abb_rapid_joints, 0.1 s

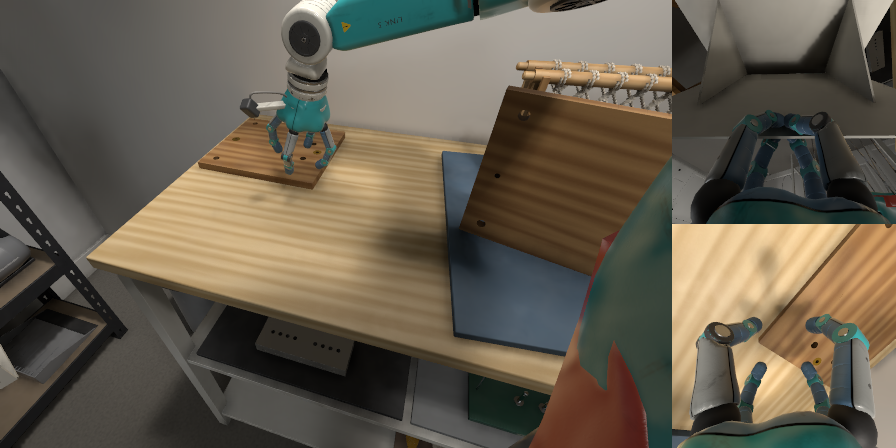R joints 44 52 -57 71 -117 61 -87, 548 -391 65, 25 0 -97, 41 -91 11, 65, tips 0 -40 124, 39 0 123, 0 39 123, -39 0 123. L joints 74 59 -57 99 -86 101 7, 463 265 339, -5 1 -100, 68 -74 -4, 2, tips 0 9 121, 8 0 122, 0 -7 122, -7 0 122. Torso joints 569. Base. Head -46 42. Camera 135 -60 370, 52 -53 -67, -72 -70 0
T_ROB_R: MoveAbsJ [44.4,51.5,-56.9,71.5,-117.0,60.8,-86.7], vmax, fine, tool0;
T_ROB_R: g_MoveTo 65.4;
T_ROB_R: Set_thumb [0.0,-39.6,123.6];
T_ROB_R: Set_index [39.2,0.0,123.3];
T_ROB_R: Set_middle [0.0,39.2,123.3];
T_ROB_R: Set_ring [-39.3,0.0,123.0];
T_ROB_L: MoveAbsJ [74.1,59.3,-57.3,98.7,-86.4,101.3,7.2], vmax, fine, tool0;
T_ROB_L: g_MoveTo 2.2;
T_ROB_L: Set_thumb [0.0,8.5,121.2];
T_ROB_L: Set_index [7.9,0.0,122.4];
T_ROB_L: Set_middle [0.0,-7.0,121.7];
T_ROB_L: Set_ring [-6.7,0.0,121.6];
Set_torso [569.0];
Set_base [0.0,0.0,0.0];
Set_head [-45.9,42.0];

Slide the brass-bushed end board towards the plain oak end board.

T_ROB_R: MoveAbsJ [48.3,47.2,-56.6,58.6,-116.1,56.6,-94.0], vmax, fine, tool0;
T_ROB_R: g_MoveTo 65.6;
T_ROB_R: Set_thumb [0.0,-39.4,123.6];
T_ROB_R: Set_index [39.6,0.0,123.4];
T_ROB_R: Set_middle [0.0,39.5,123.4];
T_ROB_R: Set_ring [-39.5,0.0,123.4];
T_ROB_L: MoveAbsJ [74.1,59.4,-57.3,98.9,-86.4,101.3,7.3], vmax, fine, tool0;
T_ROB_L: g_MoveTo 0.0;
T_ROB_L: Set_thumb [0.0,-5.2,112.5];
T_ROB_L: Set_index [-20.1,-9.0,100.4];
T_ROB_L: Set_middle [-1.0,20.0,98.7];
T_ROB_L: Set_ring [19.3,-9.0,100.6];
Set_base [0.3,0.0,0.0];
Set_head [-45.8,42.0];
